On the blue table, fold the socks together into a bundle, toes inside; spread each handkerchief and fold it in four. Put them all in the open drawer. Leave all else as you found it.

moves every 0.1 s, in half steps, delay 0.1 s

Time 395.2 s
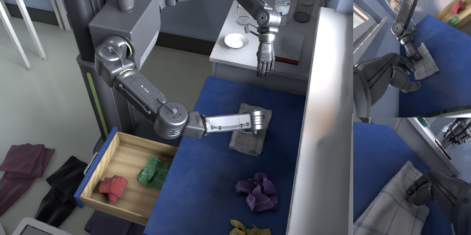C550 R565773467502600505533495594001t512528605i518543606m503541606r489541602l477540592e489712428 L577738511499600495513506599029t513481604i518440605m503439605r489440602l476438592e546692600

Rt500506498i500497499m500497498
Rt501515495i499494498m500494497
Rt502522492i498490496m501493497
Rt503523491i498488495m501493497
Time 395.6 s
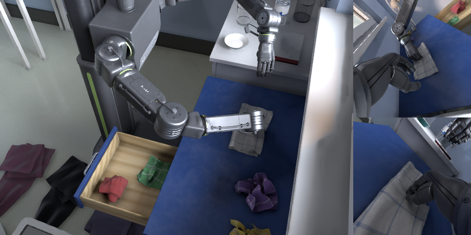C550 R565773466502600505533495594000t513534604i518541605m503538605r489538602l477540592e489712428 L577738511499600495513505599029t513481604i518440605m503439605r489440602l476438592e546692600

Ri499489495
hold
hold
Rt503518492
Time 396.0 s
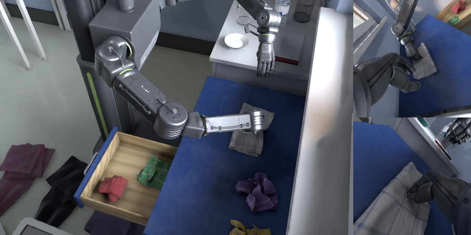C550 R565773466502600505533495594000t512536604i516541605m502537605r489538602l477540592e489712428 L577738511499600495513505599029t513481604i518440605m503439605r489440602l476438592e546692600

hold
hold
R498504499
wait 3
R496506500
hold
R496504500
hold
hold
R498494499
R498480499499500502500
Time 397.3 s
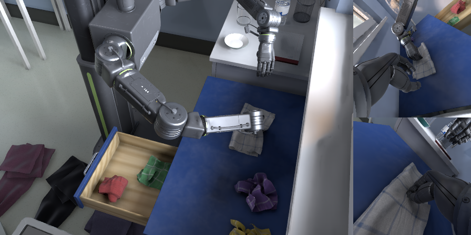C550 R565773466502600505533494594000t511537603i517542605m502537605r489538602l477540592e489712428 L577738511499600495513505599029t513481604i518440605m503439605r489440602l476438592e546692600

R497462498
R496444500497498501500i500487494
R493436500
R492434498497500501500
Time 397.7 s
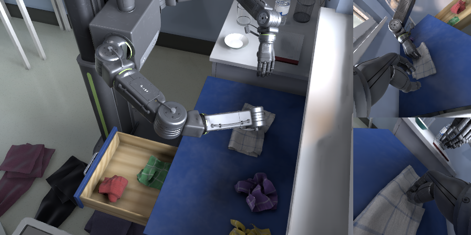C550 R565767466501600504533496594000t511538603i516542605m503536605r489538602l477540592e488710427 L577738511499600495513505599029t513481604i518440605m503439605r489440602l476438592e546692600

R490434496497500501500
R490436494497500501500t503514494i501489496m501500498r500504500l500504500e493464489
R488436493497500501500t503511495i501490496m501501498e495464490
R485436491497500501500t502502499i502495499m501503500e493464489
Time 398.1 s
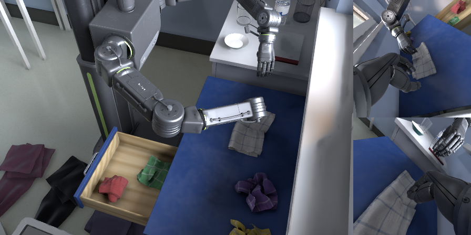C550 R564756465501600503533497594000t511538603i516543606m503538604r489540602l477541592e487704425 L577738511499600495513505599029t513481604i518440605m503439605r489440602l476438592e546692600

R481438488t501498500i502498500m500503501e491466488
R478440486496500502500
R477440484t500499499
R476442483
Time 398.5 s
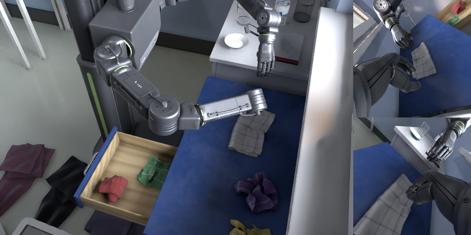C550 R561746463501600501533499594000t513536603i518543606m503540605r489542602l477544592e485698422 L577738511499600495513505599029t513481604i518440605m503439605r489440602l476438592e546692600

R477452484499500502500
R482464487t500501500
R488478493
Ri499498499m500499499
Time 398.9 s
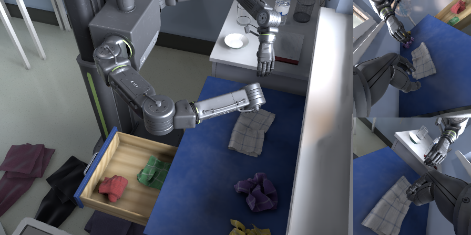C550 R558739461500600500533500594000t512535603i518543606m503541605r489542602l477544592e481694419 L577738511499600495513505599029t513481604i518440605m503439605r489440602l476438592e546692600

hold
hold
hold
R501508506t500499500i500501500m500503501r500503501l499503500
R504518509498502499500t500487502i501513502m499514502r500510501l496514502
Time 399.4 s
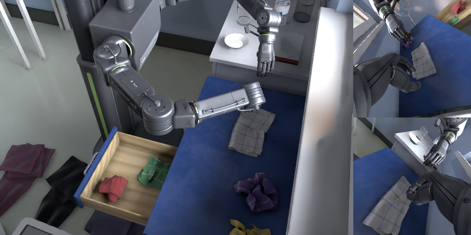C550 R558738460500600500533500594000t512535603i518543605m503541605r489542602l477544592e481694419 L577738511499600495513505599029t513481604i518440605m503439605r489440602l476438592e546692600

R508530514t500474502i501524502m499524502r499525501l498524501
R510538518498504499500t500472501i500525500m501525500r500527500l500525500
R512544519500504500500i499521498l503519498
R512548519500504500500t501490499i499511498m501513499r501511499
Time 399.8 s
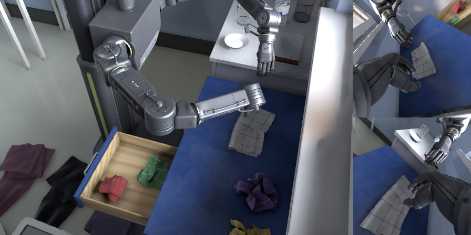C550 R559742462500600499534501594034t512515605i519562607m502561607r489563604l474565594e482696420 L577738511499600495513505599029t513481604i518440605m503439605r489440602l476438592e546692600

R512548519500504500500l502505498e515518514
R510550518500504500500
R508550514
R506550513501504498500
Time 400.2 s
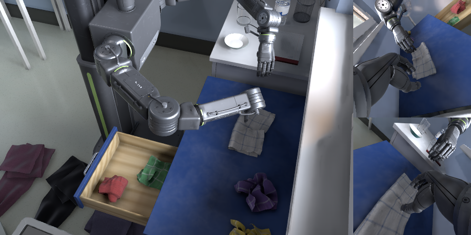C550 R561750465499600499536501593056t513505604i518573605m503574606r490574603l478574592e485699422 L577738511499600495513505599029t513481604i518440605m503439605r489440602l476438592e546692600

R504550512
R505550510l499503499
R504552509498502499500
R505552508
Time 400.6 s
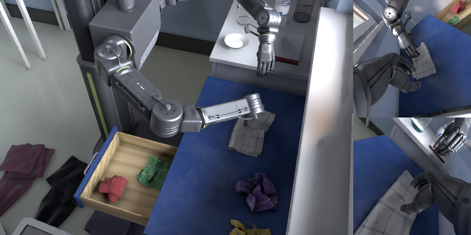C550 R562759467500600500538500593056t513505604i518573605m503574606r490574603l478573592e486703424 L577738511499600495513505599029t513481604i518440605m503439605r489440602l476438592e546692600

R503552507498502499500
R501552506500502500500e510522513
R501542503
R499532502
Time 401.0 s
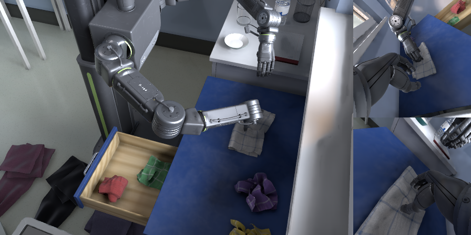C550 R563768468500600499539501592056t513504604i518573605m503574606r490574603l478574592e487707426 L577738511499600495513505599029t513481604i518440605m503439605r489440602l476438592e546692600

R499518502
hold
hold
hold
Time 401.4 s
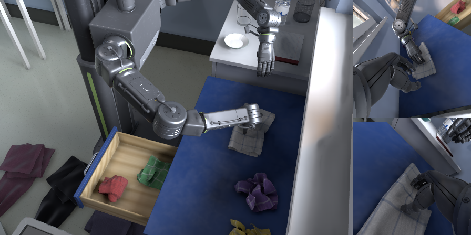C550 R564772468500600500539501592056t513504604i518573605m503574606r490574603l478574592e488709427 L577738511499600495513505599029t513481604i518440605m503439605r489440602l476438592e546692600

hold
R498500499
R498504499
R497506501
R499508502
R499510502
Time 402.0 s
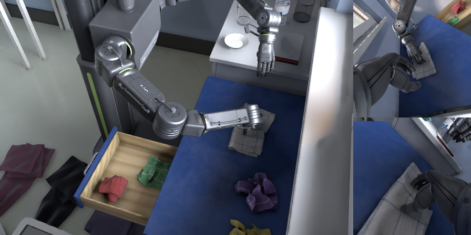C550 R564773468500600500539500592056t513504604i518573605m503574605r490574603l478574592e488709427 L577738511499600495513505599029t513481604i518440605m503439605r489440602l476438592e546692600

hold
hold
Ri500501500
hold
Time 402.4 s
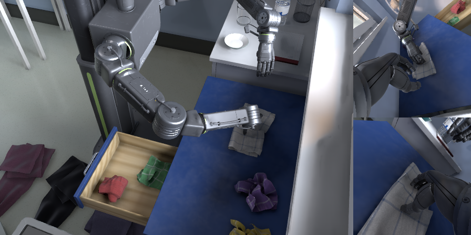C550 R564773468501600500539500592056t513504604i518573605m503573605r490574603l478574592e488710427 L577738511499600495513505599029t513481604i518440605m503439605r489440602l476438592e546692600

hold
Rt500506500i500495500m500495500r500496500l499497500
Rl499497500
Rt500506500i500495500r500496500l499498499
Rt500506500i500495500m500495500r500495500
R497506498t500506500i500495500r500495500
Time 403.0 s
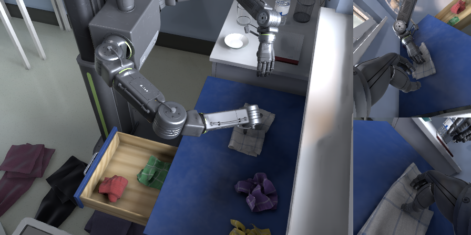C550 R564773469500600500539500592050t513508604i518570605m503570605r490570603l477569593e488710427 L577738511499600495513506599029t513481604i518440605m503439605r489440602l476438592e546692600

Ri500495500m500496500r500495500l500498499
R497508498t500505500i500495500m500496500r500495500l500495500
Rt500505500i500495500m500496500r500494500l500494500
Ri500495500m500496500r500494500l500494500
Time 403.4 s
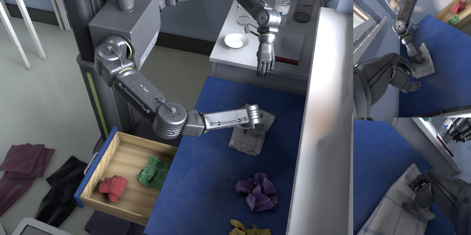C550 R564773468500600500539500592042t513512604i518567605m503566605r490564603l477568591e488710427 L577738511499600495513505599029t513481604i518440605m503439605r489440602l476438592e546692600

Rt500504500i500495500m500496500r500494499l500494500
Rt500504500m500496500r500494500l500494500
Rt500504500i500496500m500496500r500494500l500495500
R497506501t500504500i500496500m500496500r500495500l500495500
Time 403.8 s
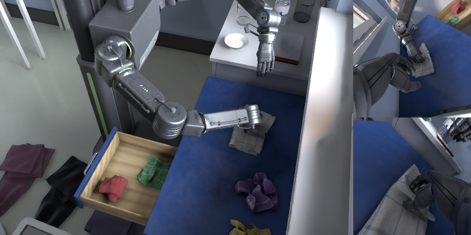C550 R564773468500600500539500592035t513514604i517563605m503561605r490557602l477560592e488710427 L577738511499600495513506599029t513481604i518440605m503439605r489440602l476438592e546692600

Rt500505500i500496500m500496500r500494500l500495500
Ri500496500m500496500r500494500l500495500
R498508499t500505500i500496500m500496500r500495500l500495500
Rt500505500i500496500m500496500r500494500l500495500
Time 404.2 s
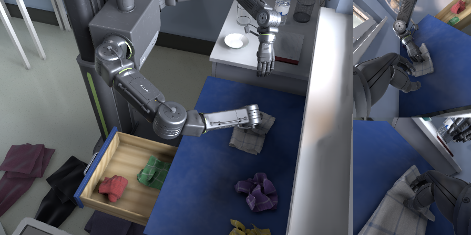C550 R564773468500600500539500592028t512518604i517559605m503557605r490550603l476554592e488710427 L577738511499600495513505599029t513481604i518440605m503439605r489440602l476438592e546692600

Rt500505500i500496500m500496500r500494500l501495500
Rt500506500i500496500m500496500r500494500l501495500
Rt500506500i500496500m500496500r500494500l500495500
R497506501t500506500m500496501r500495499l500495500
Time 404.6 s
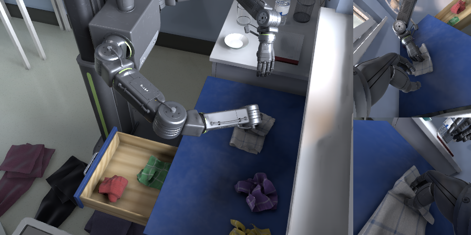C550 R564773468500600499539501592020t512521605i517555605m504552605r490543603l477548592e488710427 L577738511499600495513505599029t513481604i518440605m503439605r489440602l476438592e546692600

Rt500506500i500496501m500496501l500495500
R497508501t500507500m500495500l500495500
Rt501507500i500496500m500495500
Rt501507500i500494500m500494500
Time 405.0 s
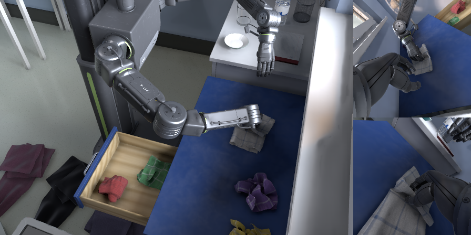C550 R564773468500600499539501592010t512526605i517551606m504547606r489538602l477542592e488710427 L577738511499600495513505599029t513481604i518440605m503439605r489440602l476438592e546692600

R497508498t501508500i500494500m500494500
Rt501503499i500494500m500499499
R497508498t500502499i500492499
Ri500492498
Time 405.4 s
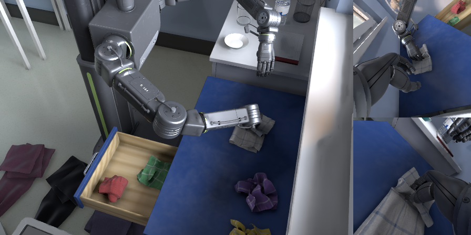C550 R564773469500600500539500592003t513530606i517546606m503544606r489538602l476540592e488710427 L577738511499600495513506599029t513481604i518440605m503439605r489440602l476438592e546692600

Rt500511497i500495498m500497499
Rt501519494i499493497m500494498
Rt502526490i499489495m500493497
Rt502526489i499489495m501493497
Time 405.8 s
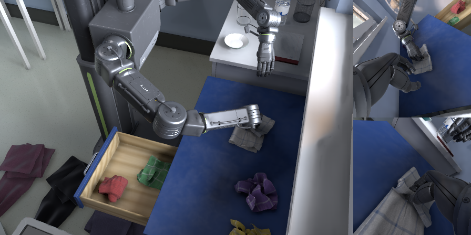C550 R564773468500600499539501592000t513530605i518542605m503544605r489538602l476540592e488710427 L577738511499600495513505599029t513481604i518440605m503439605r489440602l476438592e546692600

hold
hold
hold
hold
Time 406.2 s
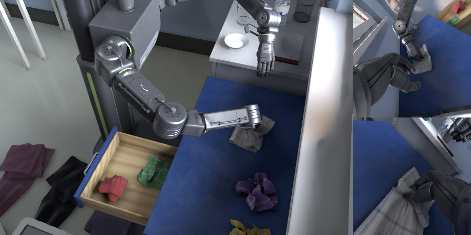C550 R564773468500600500539500592000t513532605i518544606m504544605r489538602l476540592e488710427 L577738511499600495513505599029t513481604i518440605m503439605r489440602l476438592e546692600

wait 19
R497496501
R497486501
R496468500
R496452500
R494442499
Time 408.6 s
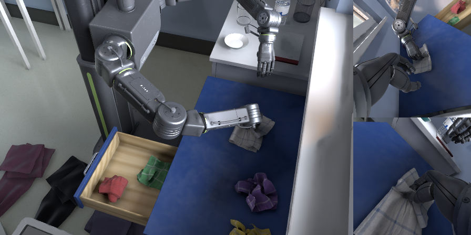C550 R564771468500600500539501592000t513533605i518545606m504544605r489538602l476540592e488709426 L577738511499600495513505599029t513481604i518440605m503439605r489440602l476438592e546692600

R494442499
R495442497500498500500
R493442496
R491442492e492474490
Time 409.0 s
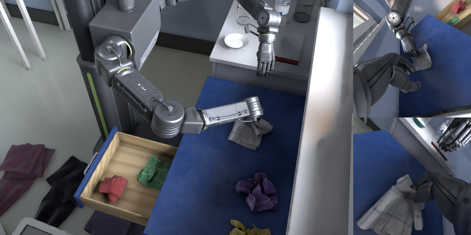C550 R563762468500600499539501592000t513533605i518545606m504544605r489538602l476540592e487705424 L577738511499600495513505599029t513481604i518440605m503439605r489440602l476438592e546692600

R486442492502498501500e490472489
R486444489e490474489
R482446487e488472488
R481446486500498500500
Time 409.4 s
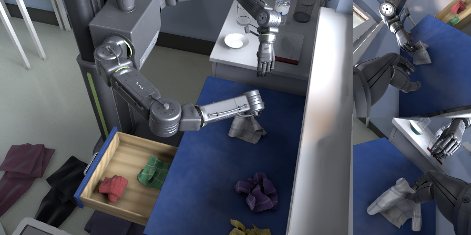C550 R561753466500600500538500593000t513533605i518545606m504544605r489538602l476540592e485700422 L577738511499600495513505599029t513481604i518440605m503439605r489440602l476438592e546692600

R479448485
R481456486
R486468489
R491480492
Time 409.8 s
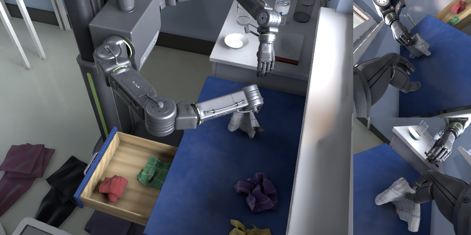C550 R558744464500600500537500593000t513533605i518545606m504544605r489538602l476540592e482696420 L577738511499600495513505599029t513481604i518440605m503439605r489440602l476438592e546692600

hold
hold
hold
hold
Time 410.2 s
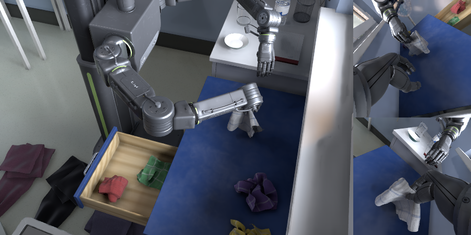C550 R558742463500600500537500593000t513533605i518545606m504544605r489538602l476540592e481695419 L577738511499600495513505599029t513481604i518440605m503439605r489440602l476438592e546692600

hold
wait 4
R489494491500498500500
R479490480
R466484463500496500500
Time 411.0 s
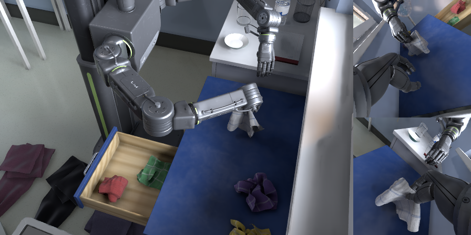C550 R557742462500600500536500593000t513533605i518545606m504544605r489538602l476540592e480695419 L577738511499600495513505599029t513481604i518440605m503439605r489440602l476438592e546692600

R458482450500496500500
R453484443500496500500
R450486441500496500500
R450490441500496500500
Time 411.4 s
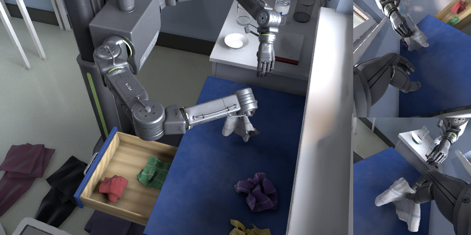C550 R551739454500600500535500594000t513533605i518545606m504544605r489538602l476540592e474695415 L577738511499600495513505599029t513481604i518440605m503439605r489440602l476438592e546692600

R448492440e451494477 Le501502494
R448494440
R449496438
R451500439497498501500
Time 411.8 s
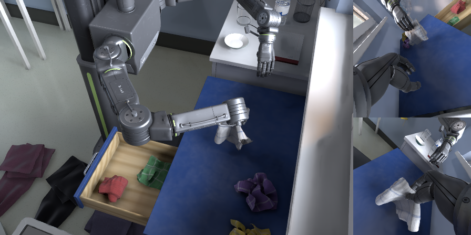C550 R542738444500600500533500594000t513533605i518545606m504544605r489538602l476540592e465694411 L577738510499600495513505599029t513481604i518440605m503439605r489440602l476438592e546692600

R451504439494498501500
R452510440491500504500
R456518449488500504500
R470530479485500505500
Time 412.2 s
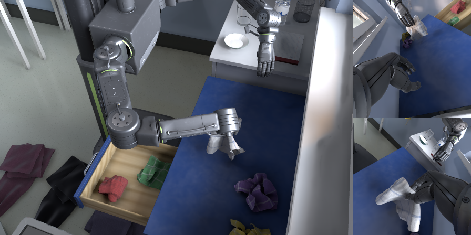C550 R534739434500600497533503594000t513533605i518545606m504544605r489538602l476540592e457695408 L577738510499600495513505599029t513481604i518440605m503439605r489440602l476438592e546692600

R488540516484500507500
R505542545484500507500e527500505
R515540563488500504500e537498509
R518534570491500504500
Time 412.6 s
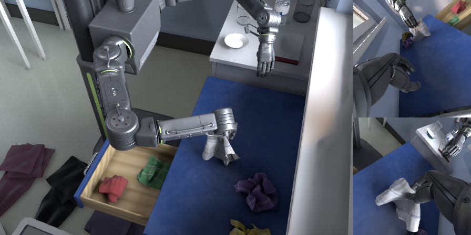C550 R533746435496599489533512594000t513533605i518545606m504544605r490538602l476540592e455696408 L577738510499600495513505599029t513481604i518440605m503439605r489440602l476438592e546692600

R521530572492500502500
R521526572
R523526573496500500500
R521530572
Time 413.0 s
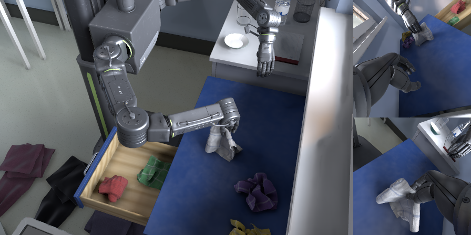C550 R536751447495599484532517593000t513533605i518545606m504543605r490538602l476540592e462696410 L577738510499600495513505599029t513481604i518440605m503439605r489440602l476438592e546692600

R521532569
R520538566500500500500
R520542564
R519546561e544518525
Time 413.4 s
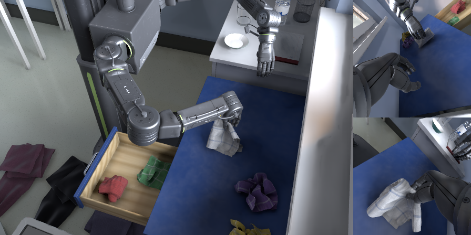C550 R540757458494598483532518593000t513533605i518545606m504543605r490538602l476540592e470698413 L577738511499600495513505599029t513481604i518440605m503439605r489440602l476438592e546692600

R517548560e543520526
R516552557503500499500e543520526
R516552554504500498500
R513546543505500496500
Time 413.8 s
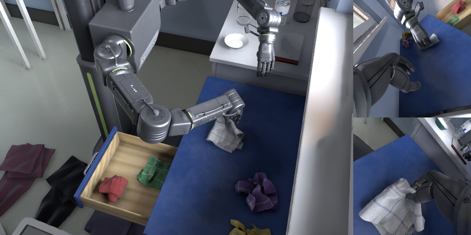C550 R543765467494599484532517593000t513533605i518545606m504543605r490538602l476540592e477701417 L577738511499600495513505599029t513481604i518440605m503439605r489440602l476438592e546692600

R509534531505500496500
R503520518
R501508510
hold
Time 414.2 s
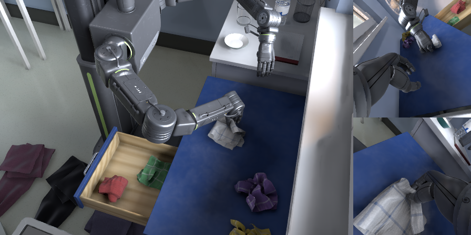C550 R545771472496599486532515593000t514533605i518545606m504543605r490538602l476540592e480704419 L577738511499600495513505599029t513481604i518440605m503439605r489440602l476438592e546692600

hold
hold
hold
hold
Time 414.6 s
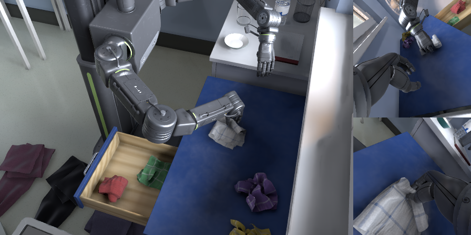C550 R545771473496599486532514593000t514533605i518545606m504543605r490538602l476540592e480705420 L577738511499600495513505599029t513481604i518440605m503439605r489440602l476438592e546692600

R498496499
R494480494502500501500
R490458487503502499500
R481430477504504500500
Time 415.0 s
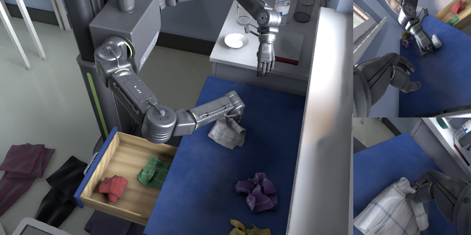C550 R545769472495599487533514594000t514533605i518545606m504543605r490538602l476540592e480705419 L577738511499600495513505599029t513481604i518440605m503439605r489440602l476438592e546692600

R474412465506504499500 L497498498500498500500
R465404455506504499500
R454410446504504498500e433460464 L496498495
R441422436503504499500 L494496491501498498500
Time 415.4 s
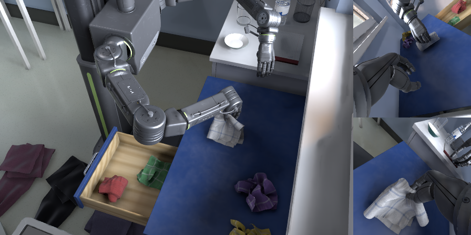C550 R541756467496599490535511593000t514534605i518545606m504543605r490538602l476540592e473700415 L577738510499600495513505599029t513481604i518440605m503439605r489440602l476438592e546692600

R432434428504504500500 L490496487501496498500
R425446423 L487494480500494500500
R421456423504502500500 L484494476500494500500
R416464423503502499500 L483494471500494500500
